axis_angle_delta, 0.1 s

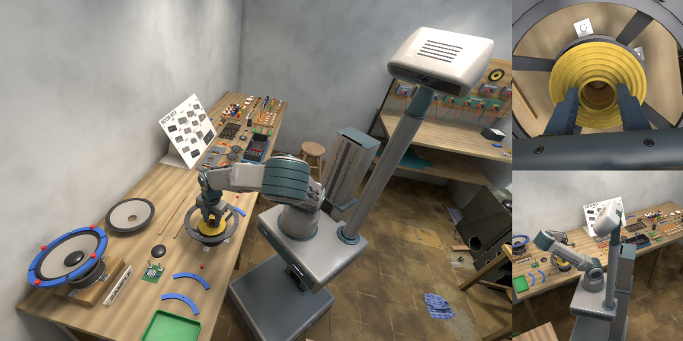R 346 -190 98, 0 0 -100, -45 89 0, 41. Base. Camera 630 359 848, -52 -60 -62, -80 59 10

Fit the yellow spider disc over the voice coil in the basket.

position: 0.0 0.0 -0.5; rotation: -0.64 -0.77 0.00 0.1; gripper: 3.5
base: 0.0 0.0 0.0
